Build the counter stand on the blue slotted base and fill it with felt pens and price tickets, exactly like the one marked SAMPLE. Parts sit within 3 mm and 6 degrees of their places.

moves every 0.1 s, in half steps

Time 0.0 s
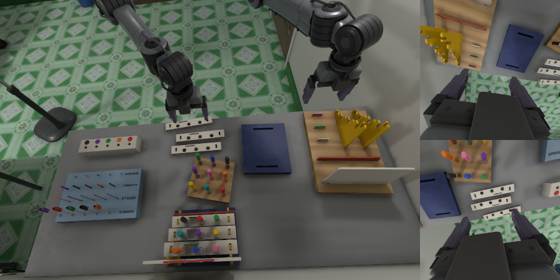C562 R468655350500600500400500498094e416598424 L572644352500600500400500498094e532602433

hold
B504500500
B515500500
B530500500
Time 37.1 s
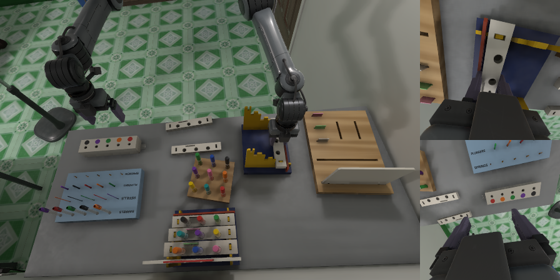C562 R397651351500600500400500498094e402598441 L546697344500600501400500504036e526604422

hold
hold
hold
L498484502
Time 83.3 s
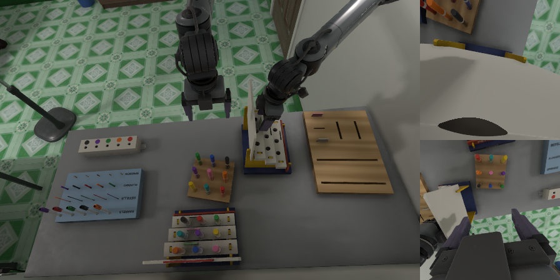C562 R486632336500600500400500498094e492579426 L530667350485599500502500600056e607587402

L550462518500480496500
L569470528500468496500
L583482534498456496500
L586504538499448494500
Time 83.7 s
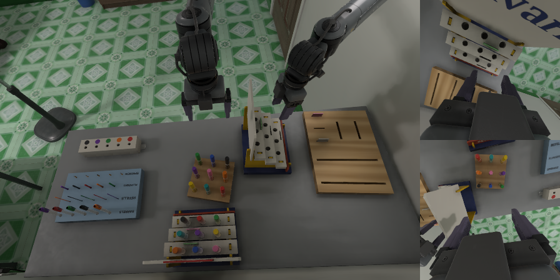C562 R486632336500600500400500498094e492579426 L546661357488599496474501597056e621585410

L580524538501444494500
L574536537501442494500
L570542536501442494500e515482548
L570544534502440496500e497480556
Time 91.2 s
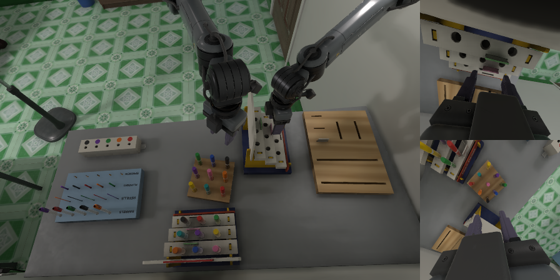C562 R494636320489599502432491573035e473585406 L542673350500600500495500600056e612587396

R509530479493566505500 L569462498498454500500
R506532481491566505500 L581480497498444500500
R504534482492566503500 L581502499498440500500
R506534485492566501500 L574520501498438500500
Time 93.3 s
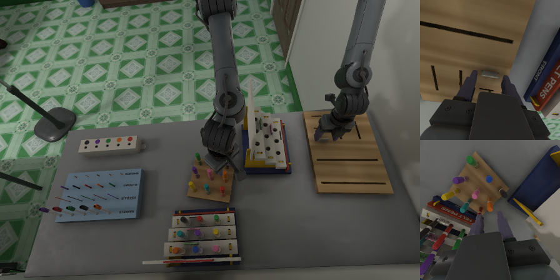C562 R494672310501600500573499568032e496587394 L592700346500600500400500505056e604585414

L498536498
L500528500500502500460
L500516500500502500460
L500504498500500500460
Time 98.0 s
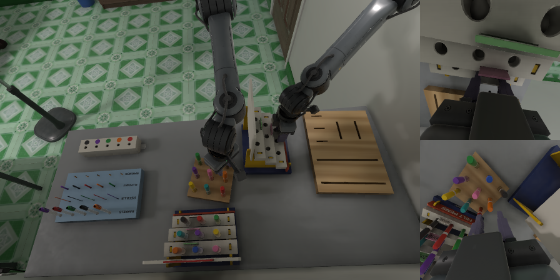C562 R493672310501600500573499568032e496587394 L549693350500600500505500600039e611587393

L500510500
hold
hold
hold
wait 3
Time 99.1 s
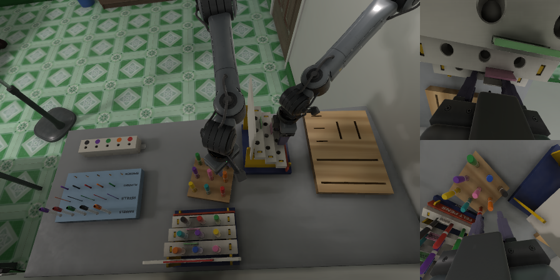C562 R494672310501600500573499568032e496587394 L549693348499600500504500600055e610587392

hold
hold
L503496510
L503472508500498500500
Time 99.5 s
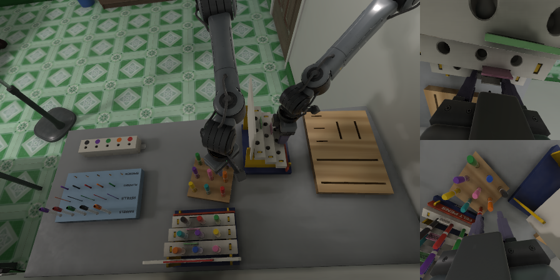C562 R493672310501600501573499568032e496587394 L549692350499600500504500600056e611587393

L514446498498486500500
L536430486500470500500
L556428484500456502483
L569436482500444504500
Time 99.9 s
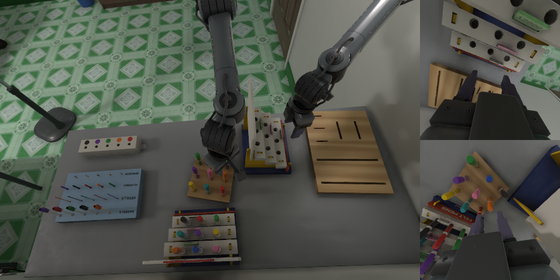C562 R494672310501600500573499568032e496587394 L556679347499600499484500599056e619586402

L576446485502436504500
L578458487502434502500
L578466489502434500500
L577470493502434500500
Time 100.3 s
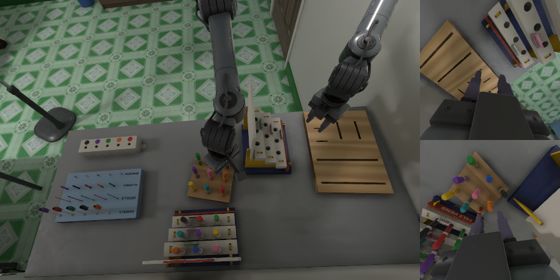C562 R494672310501600500573499568032e496587394 L575668344496600499434498575039e620583417

L575472493502436498500
L576470491502436498500
L578466487502436498500
L582464487502436496500
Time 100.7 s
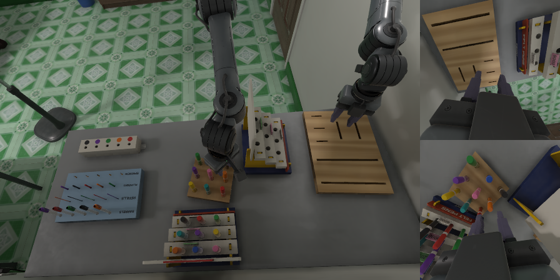C562 R494672310501600501573499568032e496587394 L592661342497600500406497534039e613580427

R500510500 L584460484501442494500
R502526498 L582458483500450496500
R504534498 L568466488502464498500
R502530500500500502500 L545476491502478498500
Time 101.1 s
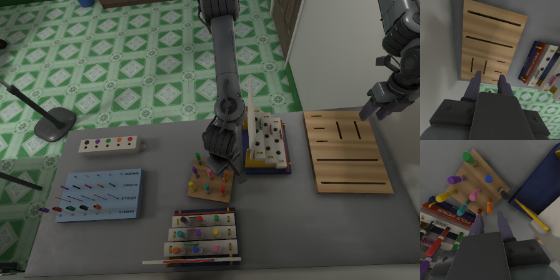C562 R494677310501600501573499568032e498586392 L609652339499600500400499501039e607580428

R500518500 L525486493500490498500
R500508500 L510494497
hold
hold
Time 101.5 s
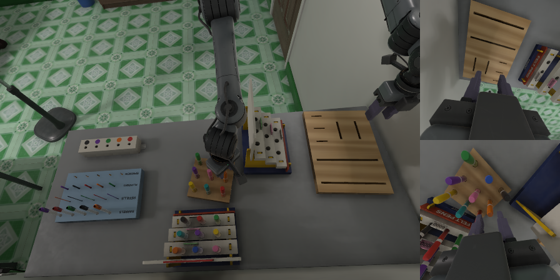C562 R494679310500600500573500568032e498586391 L611651339500600500400500498039e607580427

hold
hold
R498518502
R498536502498500498500
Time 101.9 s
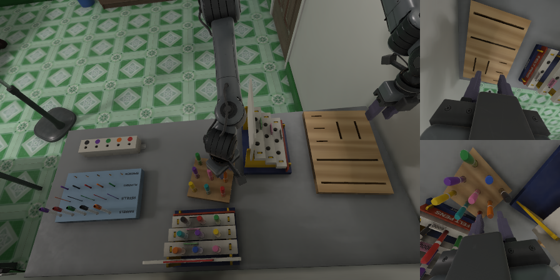C562 R494682310500600500573499568032e498586390 L611651338500600500400500498039e607580427

R500540500
R500532500500500500468
R500518500
hold
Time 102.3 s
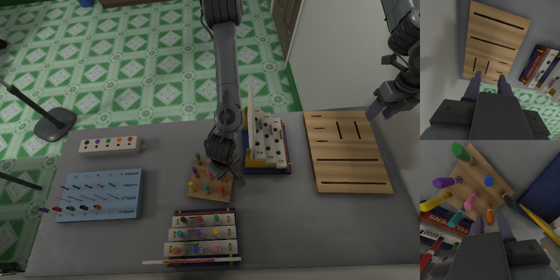C562 R494687310501600500573499568032e500586387 L611651338500600500400500498039e607580427

hold
hold
hold
R498496500
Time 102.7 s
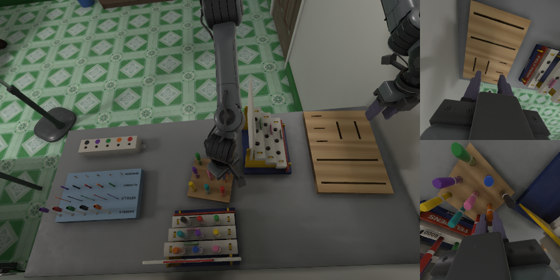C562 R494688310501600500573499568015e500586387 L611651339500600500400500498039e607580427

R498480500
R500462498
R502452496500498500500
R509446493500492500500
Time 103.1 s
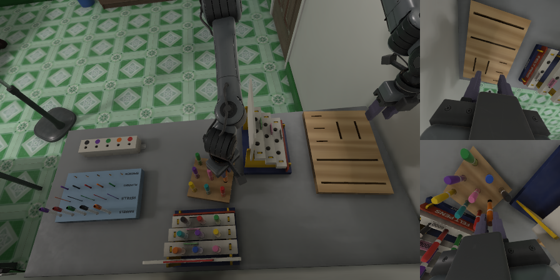C562 R494679310501600500572500569015e499586390 L611651339500600500400500498039e607580427

R528434481500482500500
R550424470502472500500
R559422463502462500500
R559424465500456498500
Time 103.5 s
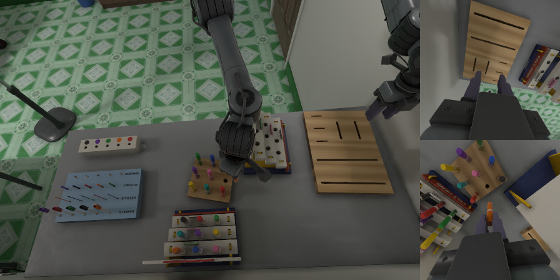C562 R505662303500600500553499584015e494587389 L611651338500600500400500498039e607580427

R555434480500458498500
R553444498500460498500
R562448519500458498500
R572450539500456498500
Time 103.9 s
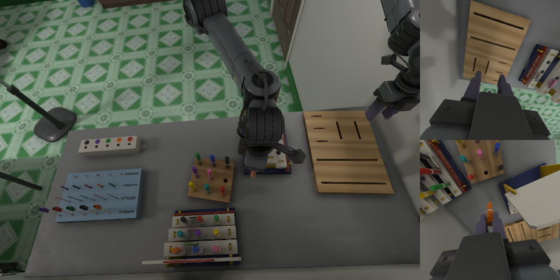C562 R518649304502600500523499597015e489587388 L611651338500600500400500498039e607580427

R564456552500464498500
R550460558500472500500
R528464574500482500500e461498544
R508470589500492500500
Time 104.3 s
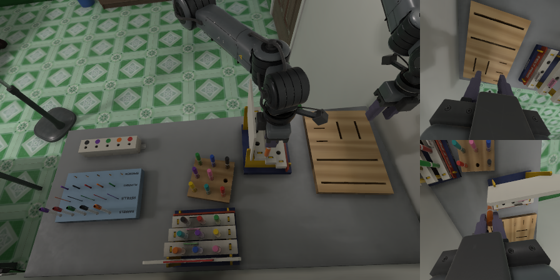C562 R527640319501600500504500600015e481587394 L611651338500600500400500498039e607580427

R500476603500496500500
R502482605
R500498605
R492516602502502502500
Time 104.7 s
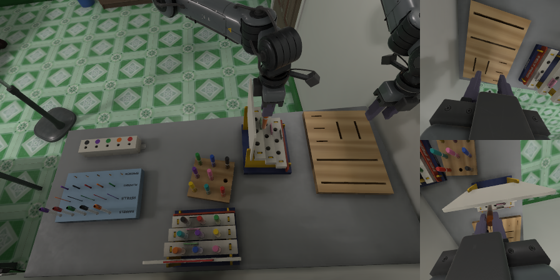C562 R527638343501600500503500600015e466584405 L611651339500600500400500498039e607580427

R486536589
R480550568
R487546545
R491536523
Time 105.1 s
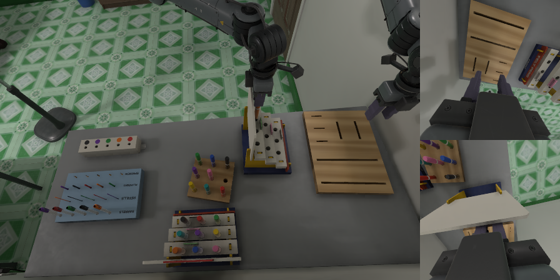C562 R524647356500600500504500600015e458579414 L611651339500600500400500498039e607580427

R495520505
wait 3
R500500500
hold
hold
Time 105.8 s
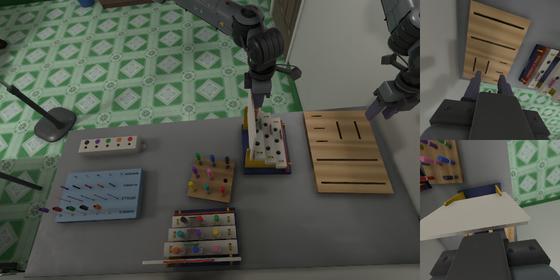C562 R524649357500600500504500600015e458579416 L611651339500600500400500498039e607580427

R502506502
R504512502
R504514502
R502514500
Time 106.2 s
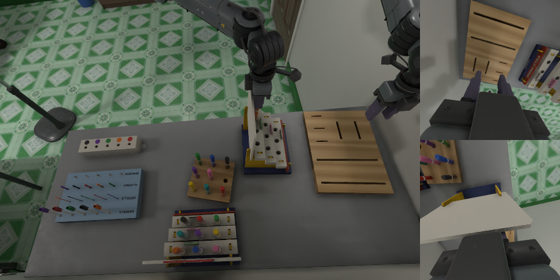C562 R524652357500600500504500600015e459579416 L611651339500600500400500498039e607580427

R500520500
R502522502
R502514502
hold
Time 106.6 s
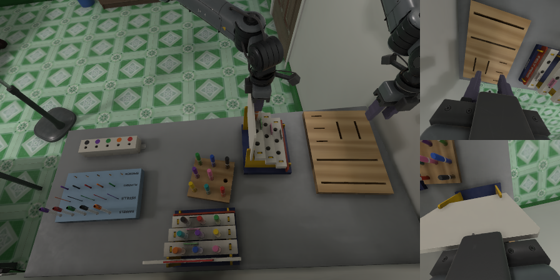C562 R524655357500600500504500600015e462580417 L611651339500600500400500498039e607580427

hold
hold
hold
R500500500500500498517
